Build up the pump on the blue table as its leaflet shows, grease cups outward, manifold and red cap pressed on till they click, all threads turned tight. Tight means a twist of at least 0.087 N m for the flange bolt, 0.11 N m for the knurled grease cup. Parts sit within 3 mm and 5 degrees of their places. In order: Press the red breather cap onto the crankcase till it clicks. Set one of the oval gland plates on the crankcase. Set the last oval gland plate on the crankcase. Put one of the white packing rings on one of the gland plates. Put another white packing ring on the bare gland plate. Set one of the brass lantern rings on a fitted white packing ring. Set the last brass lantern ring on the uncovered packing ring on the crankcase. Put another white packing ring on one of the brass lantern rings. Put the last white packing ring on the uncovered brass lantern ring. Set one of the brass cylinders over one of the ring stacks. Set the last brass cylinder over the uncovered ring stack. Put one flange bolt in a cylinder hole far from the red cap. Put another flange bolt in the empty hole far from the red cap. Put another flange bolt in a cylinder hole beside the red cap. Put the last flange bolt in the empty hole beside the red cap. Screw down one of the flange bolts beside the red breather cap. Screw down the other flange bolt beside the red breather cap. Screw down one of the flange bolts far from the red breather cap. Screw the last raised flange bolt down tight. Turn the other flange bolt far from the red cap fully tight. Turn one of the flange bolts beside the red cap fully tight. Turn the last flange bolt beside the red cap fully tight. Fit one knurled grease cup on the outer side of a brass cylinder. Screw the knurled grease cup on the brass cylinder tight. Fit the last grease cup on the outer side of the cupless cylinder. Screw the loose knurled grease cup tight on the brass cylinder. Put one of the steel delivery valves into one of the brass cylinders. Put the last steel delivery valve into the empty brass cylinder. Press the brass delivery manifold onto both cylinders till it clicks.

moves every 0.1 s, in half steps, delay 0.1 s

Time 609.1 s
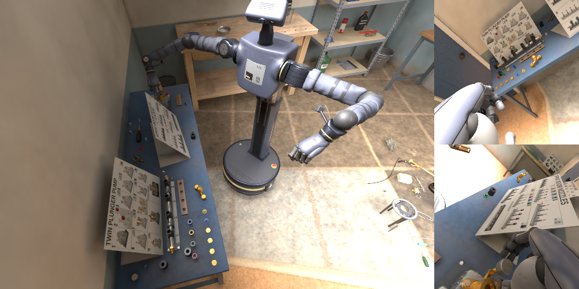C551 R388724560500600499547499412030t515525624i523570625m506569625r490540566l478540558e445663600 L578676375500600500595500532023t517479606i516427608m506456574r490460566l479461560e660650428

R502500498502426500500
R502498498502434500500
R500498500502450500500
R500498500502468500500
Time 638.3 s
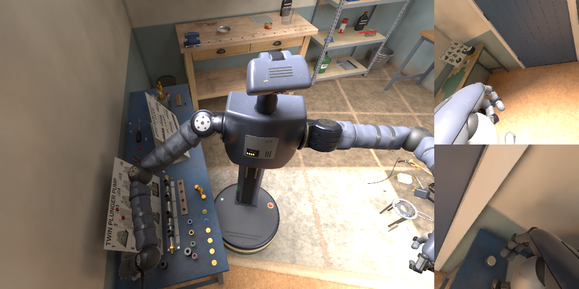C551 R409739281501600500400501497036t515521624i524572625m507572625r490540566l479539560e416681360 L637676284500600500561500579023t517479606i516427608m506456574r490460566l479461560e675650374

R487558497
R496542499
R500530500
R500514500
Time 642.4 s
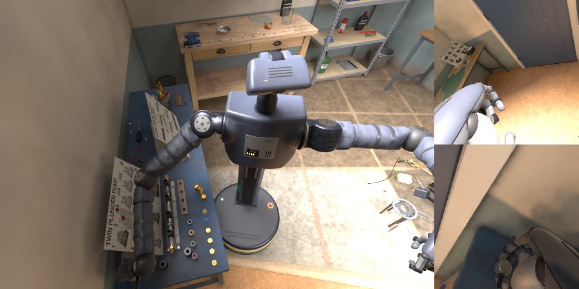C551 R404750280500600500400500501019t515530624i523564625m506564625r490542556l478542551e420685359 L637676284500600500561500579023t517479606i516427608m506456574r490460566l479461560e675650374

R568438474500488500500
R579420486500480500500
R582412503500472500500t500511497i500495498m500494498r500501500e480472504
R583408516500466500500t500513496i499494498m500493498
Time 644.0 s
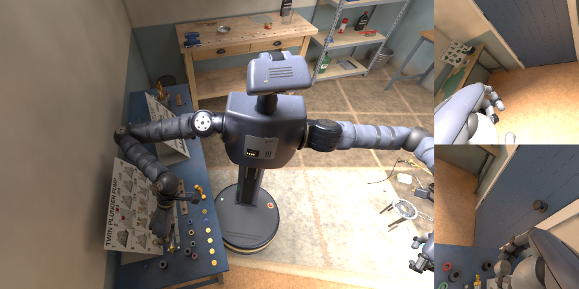C551 R449700312499600499477499403018t515530624i524563625m507563625r490543556l478542551e400654396 L637676284500600500561500579023t517479606i516427608m506456574r490460566l479461560e675650374

R506490519502482498500t501512497m499494498
R504494509t501511497i499496499
hold
hold
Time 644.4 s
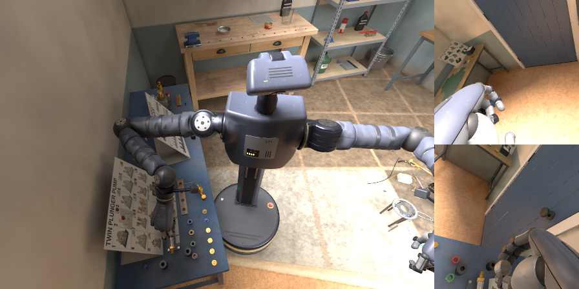C551 R450699315500600500484500401018t515530624i524563625m506564626r490543556l478542551e399651400 L637676284500600500561500579023t517479606i516427608m506456574r490460566l479461560e675650374

hold
B498500500
B492500502
B484500504
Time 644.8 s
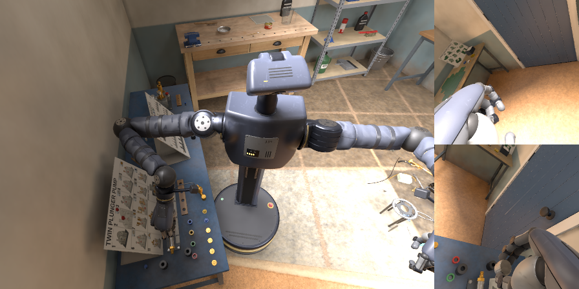C551 R450699315500600500484500401018t515530624i524563625m506564626r490543556l478542551e400651401 L637676285500600500561500579023t517479606i516427608m506456574r490460566l479461560e676650376

B475500506
B466500509
B458500511
B451499513
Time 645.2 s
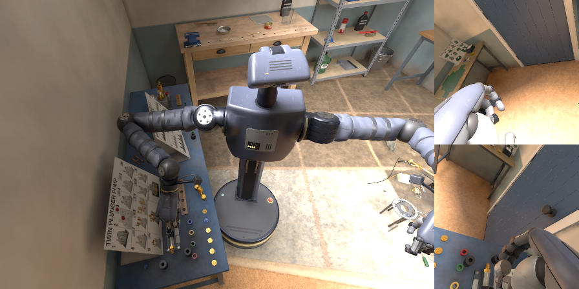C551 R454699327500600500487500401018t515530624i524563625m506564626r490543556l478542551e402651411 L642676301500600500559500581023t517479606i516427608m506456574r490460566l479461560e678650392

B444499514
B439499514
B435499514
B432499516
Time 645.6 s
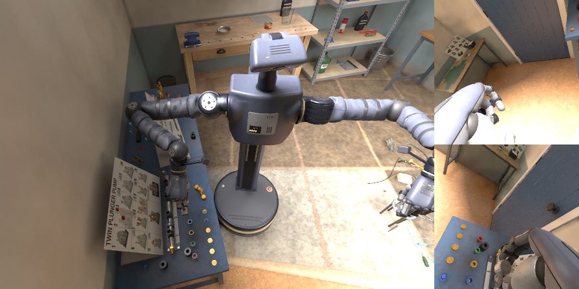C551 R461699348500600500491500400018t515530624i524563625m506564626r490543556l478542551e405651430 L650676330500600500556500583023t517479606i516427608m506456574r490460566l479461560e682650423

B429499516
B428499517
B428499517
B430499517
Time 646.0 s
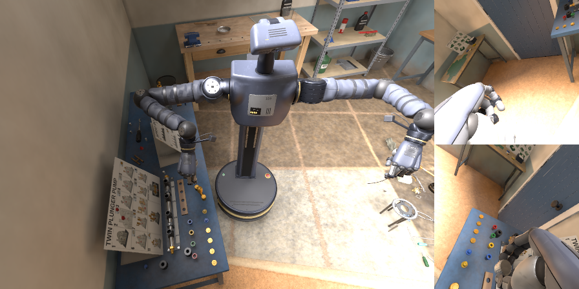C551 R468699375500600500496500400018t515530624i524563625m506564626r490543556l478542551e408651454 L658676366500600500552500586023t517479606i516427608m506456574r490460566l479461560e685650460

B432499516
B435499516
B440499514
B446499513
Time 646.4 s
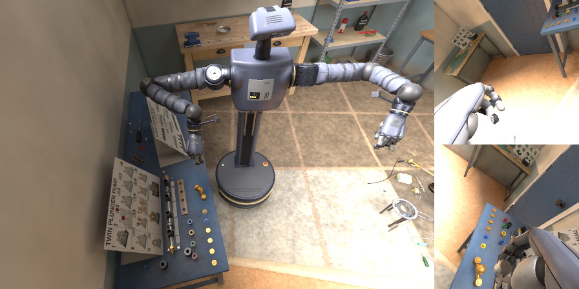C551 R474699399500600500501500400018t515530624i524563625m506564626r490543556l478542551e410651475 L663676400500600500547500588023t517479606i516427608m506456574r490460566l479461560e687650495

B452499511
B459500509
B467500506
B475500505
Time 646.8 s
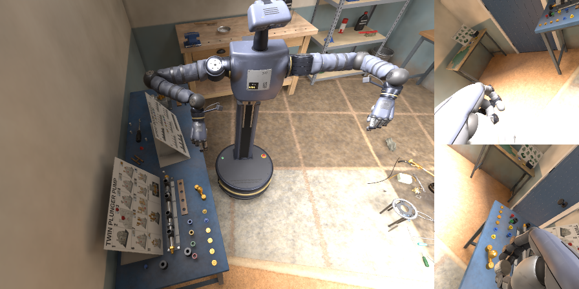C551 R476698415500600500503500400018t515530624i524563625m506564626r490543556l478542551e411651489 L666676421500600499545501589023t517479606i516427608m506456574r490460566l479461560e686650516

B484500505
B493500502
B495500494
B490500480
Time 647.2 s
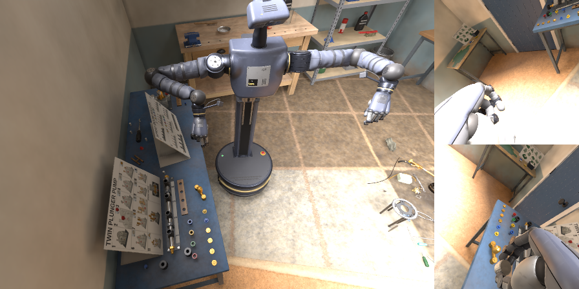C551 R476699419500600500504500400018t515530624i524563625m506564626r490543556l478542551e411651493 L666676426500600500545500589023t517479606i516427608m506456574r490460566l479461560e686650522

L498500498 B481500464
B473501450
R496496511 L496494509 B466502438
B461502430
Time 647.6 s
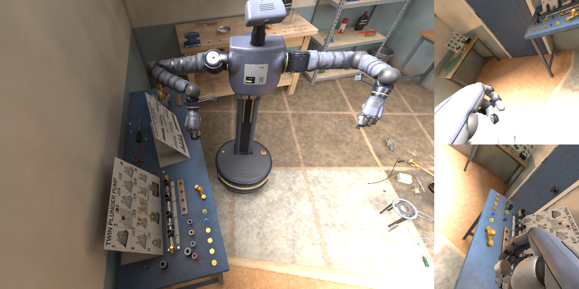C551 R462699441500600500490500401018t515530624i524563625m506564626r490543556l478542551e408651523 L651676421500600500556500583023t517479606i516427608m506456574r490460566l479461560e685650513

B459503428
B459503427
B461503430
B464502437
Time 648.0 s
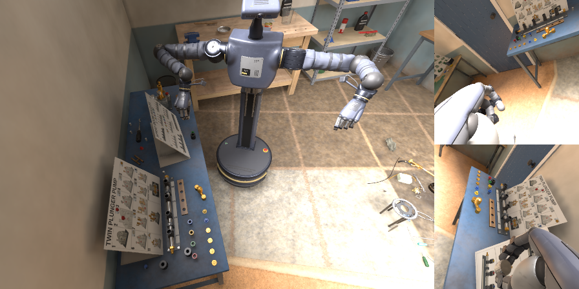C551 R447699478500600500469500405018t515530624i524563625m506564626r490543556l478542551e411651570 L627676418500600500573500569023t517479606i516427608m506456574r490460566l479461560e680650501

B469502446
B476501458
L502502498 B484501473
B493500489
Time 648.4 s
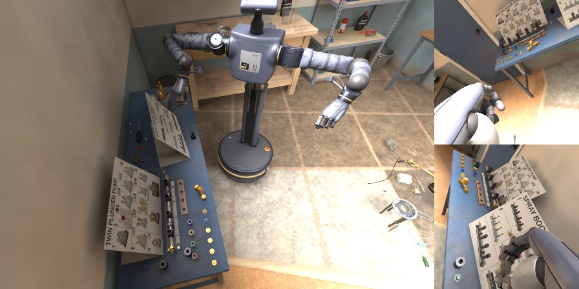C551 R442699503500600500457500410018t515530624i524563625m506564626r490543556l478542551e419651598 L613676420500600500581500558023t517479606i516427608m506456574r490460566l479461560e676650495

R501502494 L503502495
hold
R499500496
hold
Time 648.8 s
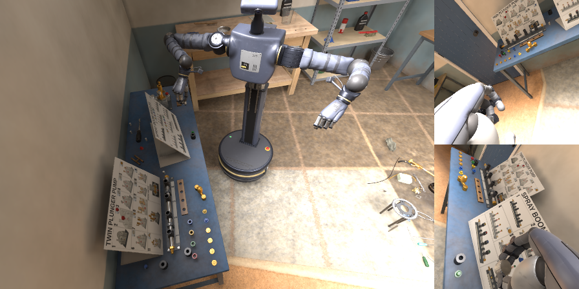C551 R442699502500600500457500410018t515530624i524563625m506564626r490543556l478542551e419651599 L613676419500600500581500558023t517479606i516427608m506456574r490460566l479461560e676650495

Rt501510497i499494498
hold
hold
hold
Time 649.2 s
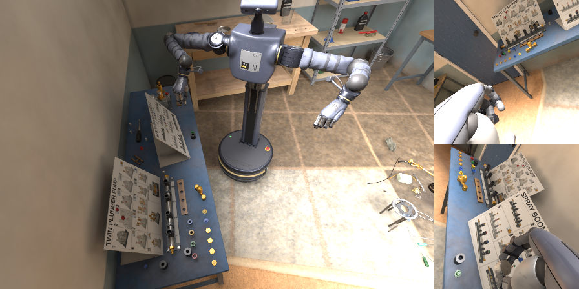C551 R442699502500600500457500410018t515530624i523563625m506563626r490543556l478542551e419651599 L613676420500600500581500558023t517479606i516427608m506456574r490460566l479461560e676650495

hold
Re502510502
hold
Re502518500
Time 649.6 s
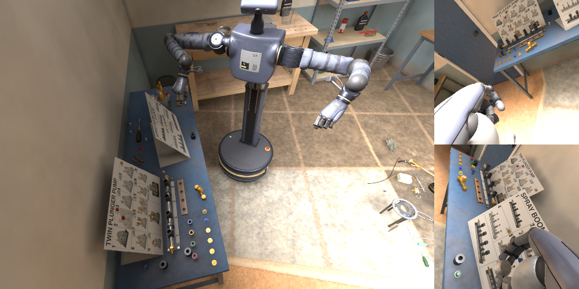C551 R442699503500600500457500410018t515530624i523563625m506563626r490543556l478542551e419653599 L613676420500600500581500558023t517479606i516427608m506456574r490460566l479461560e676650495

Re502524500
Re502524500
Re504526497
Re504534499
